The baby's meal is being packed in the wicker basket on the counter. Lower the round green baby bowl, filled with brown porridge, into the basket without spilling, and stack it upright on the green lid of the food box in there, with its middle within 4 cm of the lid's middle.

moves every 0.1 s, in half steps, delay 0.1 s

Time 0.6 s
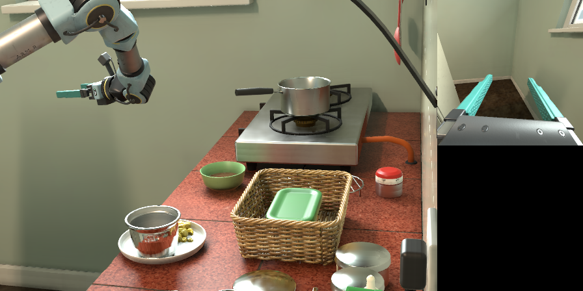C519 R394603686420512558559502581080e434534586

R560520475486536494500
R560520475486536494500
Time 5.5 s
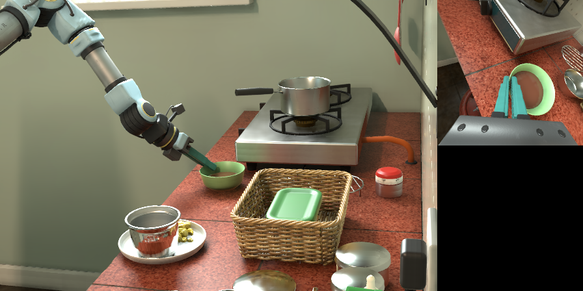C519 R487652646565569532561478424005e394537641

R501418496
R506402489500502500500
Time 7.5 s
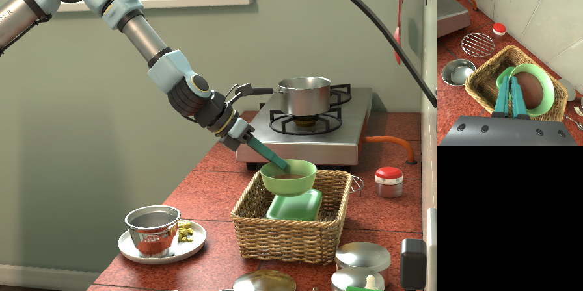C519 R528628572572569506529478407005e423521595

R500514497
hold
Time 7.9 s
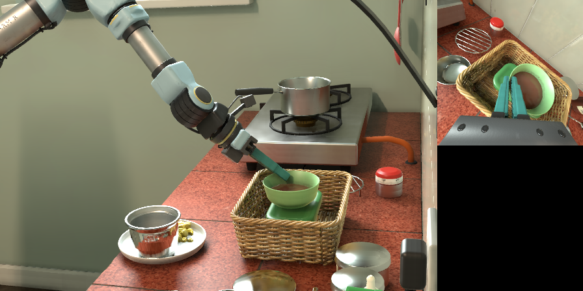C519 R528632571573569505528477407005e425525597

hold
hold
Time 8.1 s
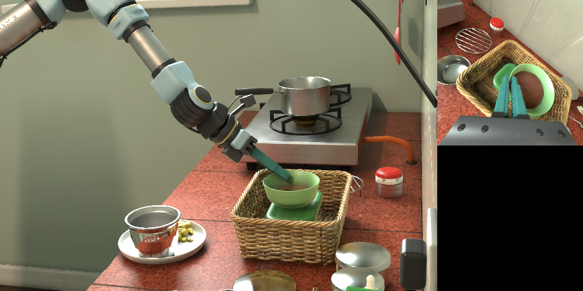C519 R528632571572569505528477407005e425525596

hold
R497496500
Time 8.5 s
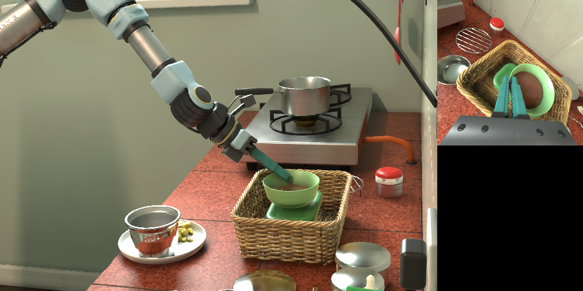C519 R528632571572569505528477407005e425525597

hold
hold
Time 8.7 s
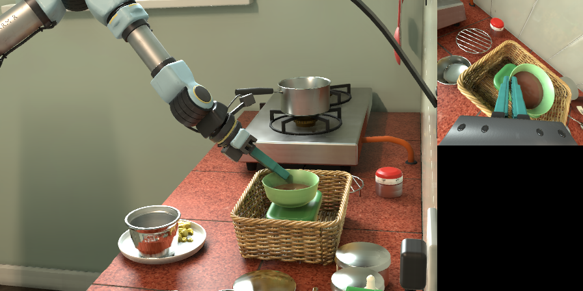C519 R528632571572569505528477407005e425525596

hold
hold
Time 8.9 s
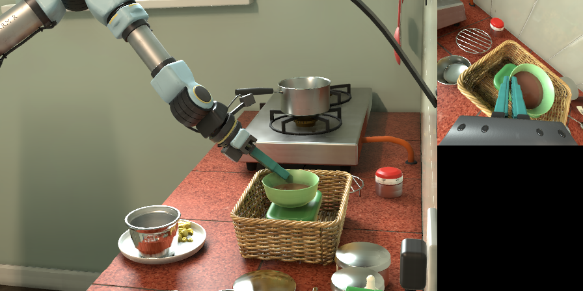C519 R528632571572569505528477407005e425525596

hold
R501500499
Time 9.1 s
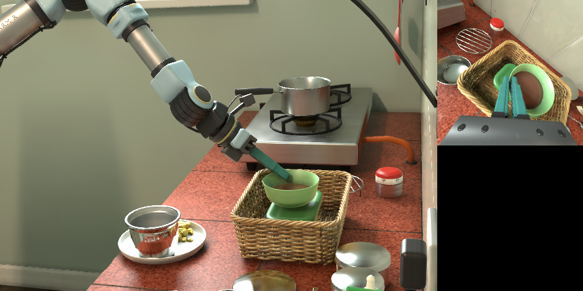C519 R528632571572569505528477407005e425525596

R503502497
R503504497
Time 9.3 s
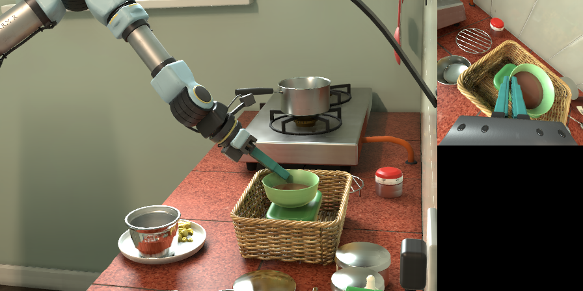C519 R529632571572569505528477407005e425525596

R501504499
R500506500
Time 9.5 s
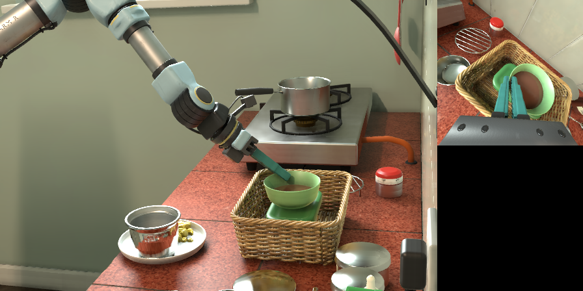C519 R529633570572569505528477407005e426526596

R500506500
R500506500
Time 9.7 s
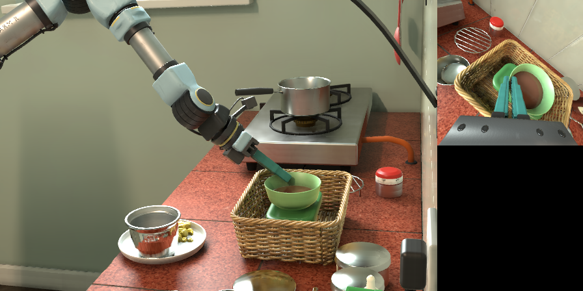C519 R529634570572569505528477407005e426526596

R499498499
R499496499
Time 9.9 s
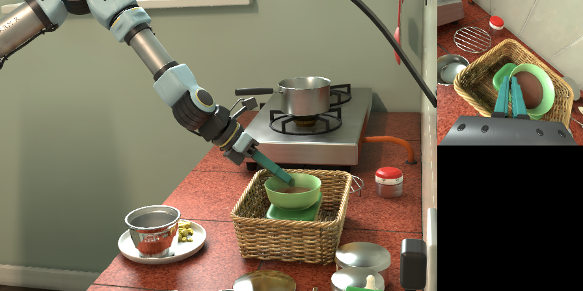C519 R529634571572569505528477407005e426527597

hold
hold
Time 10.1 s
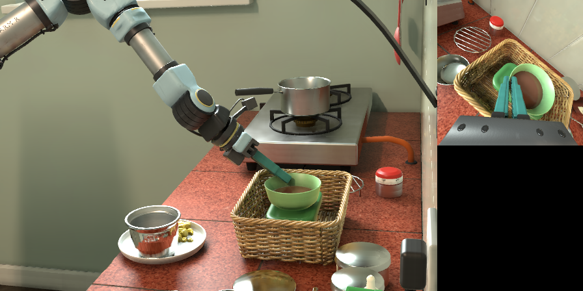C519 R529634570572569505528477407005e426527596

hold
hold
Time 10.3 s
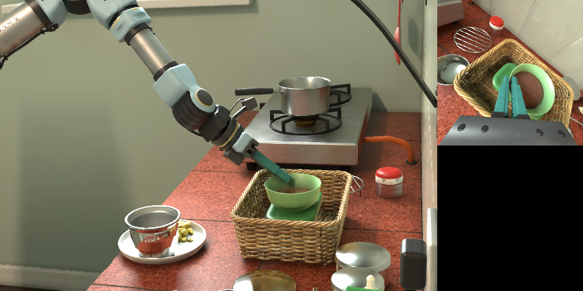C519 R529634570572569505528477407005e426527596

R500498500500500500523
hold
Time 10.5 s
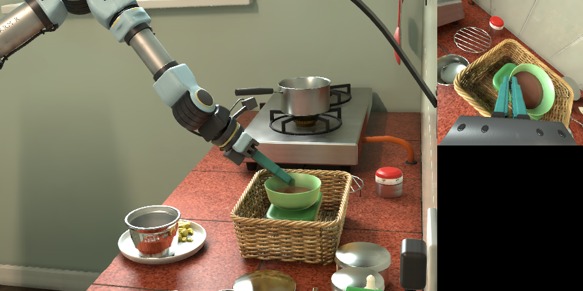C519 R529634570572569505528477407005e426527596

hold
hold
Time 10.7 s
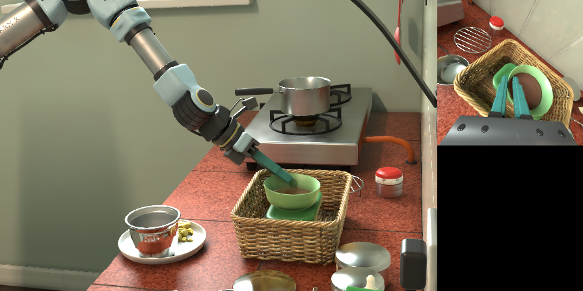C519 R529634571572569505528477407020e426527596

hold
hold
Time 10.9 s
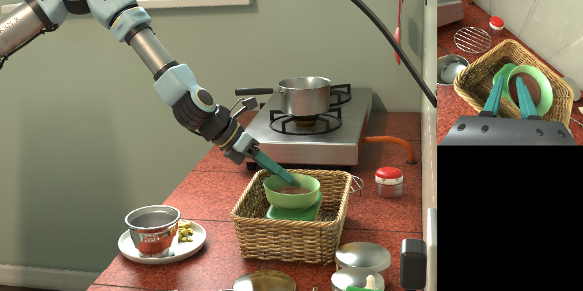C519 R529634571572569505528477407028e426527596

R496496499
R490490498
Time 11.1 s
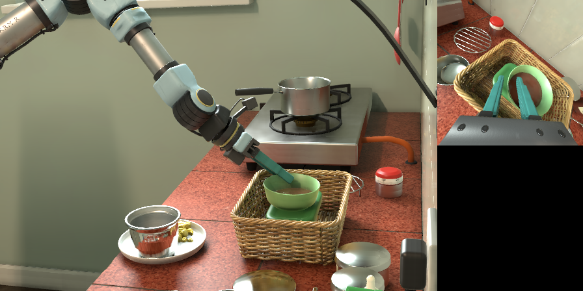C519 R529634571572569505528477407028e426527596

R480478500
R467462498
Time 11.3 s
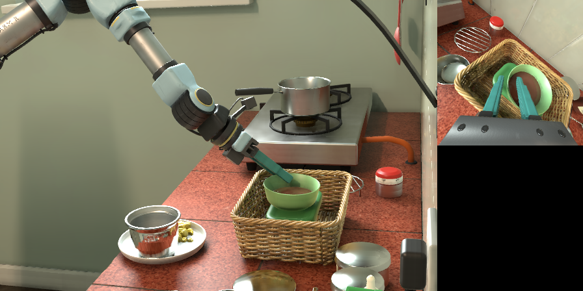C519 R528633570572569505528477407028e426526596

R459446495500500500540
R453432495500500500540
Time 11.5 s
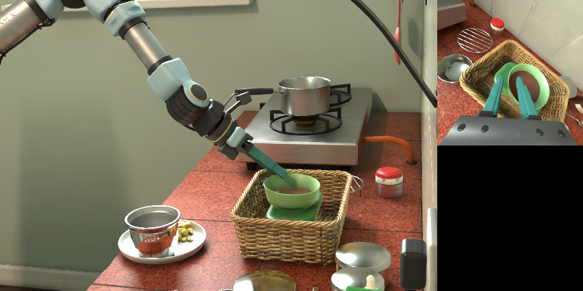C519 R525630570573569505528477407028e423522597

R452424496500500500540
R459428495500500500540
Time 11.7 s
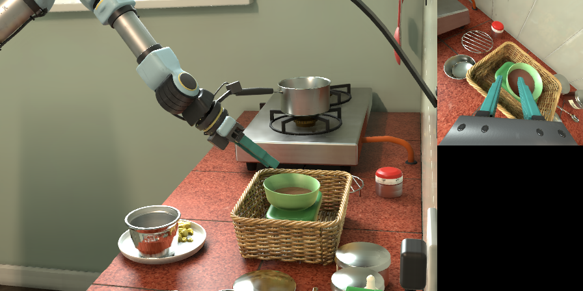C519 R520623570573569505528477407038e418515596

R468440495500500500533
R479458498
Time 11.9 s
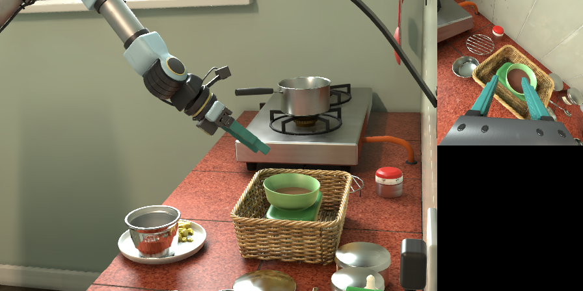C519 R516615569573568505528477407056e412508594

R487474498
R496488499
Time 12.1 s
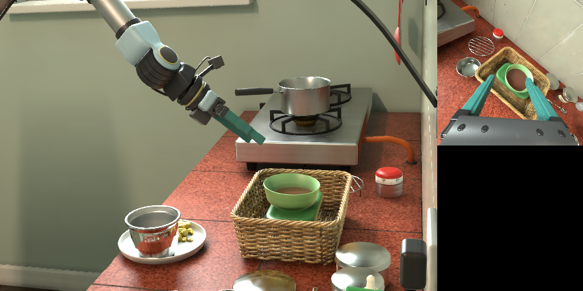C519 R513610569573568505528477407074e408504592

hold
hold
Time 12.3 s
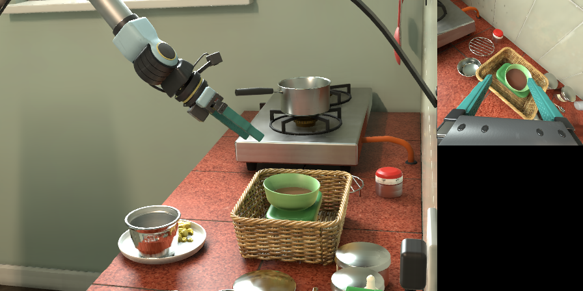C519 R513608569573568505528477407080e407502591

hold
hold
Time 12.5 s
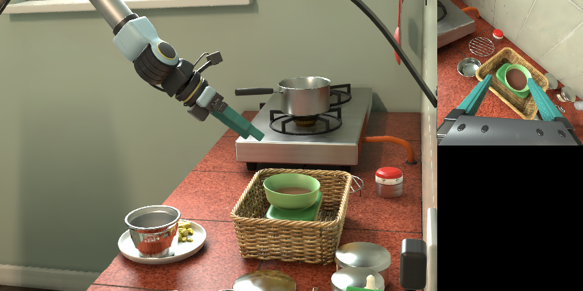C519 R513608569573568505528477407080e407502591

hold
hold
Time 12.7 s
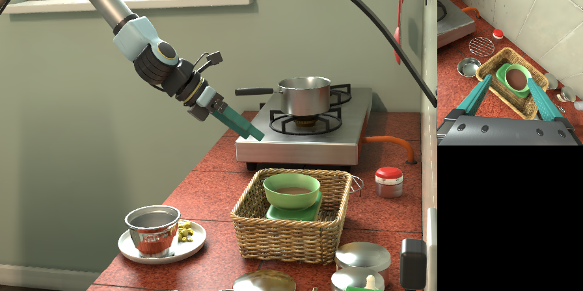C519 R513608569573568505528477407080e407502591

hold
hold
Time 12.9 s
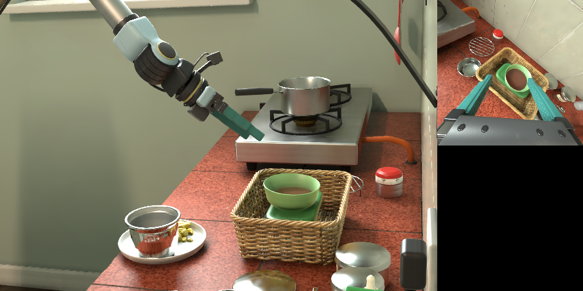C519 R513608569573568505528477407080e407502591

hold
hold
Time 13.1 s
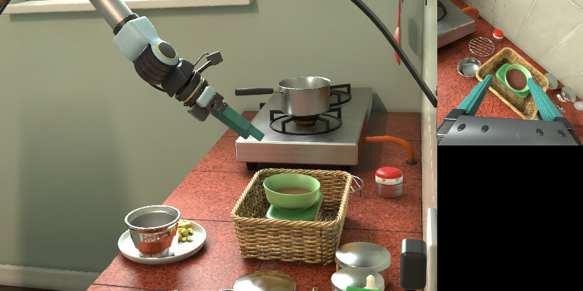C519 R513608569573568505528477407080e407502591

hold
hold
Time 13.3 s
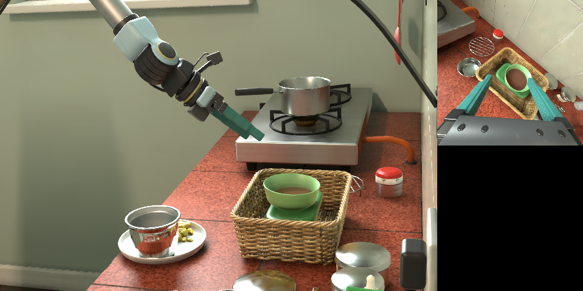C519 R513608569573568505528477407080e407502591

hold
hold
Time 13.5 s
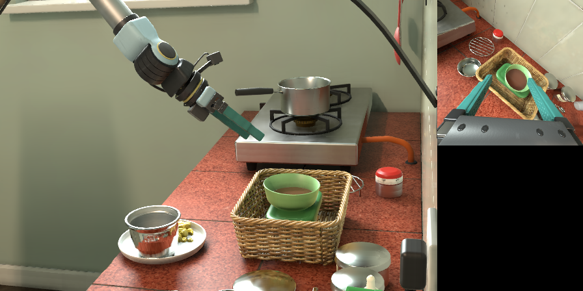C519 R513608569573568505528477407080e407502591

hold
hold
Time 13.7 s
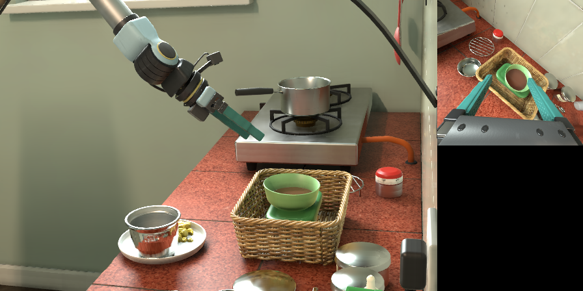C519 R513608569573568505528477407080e407502591

done
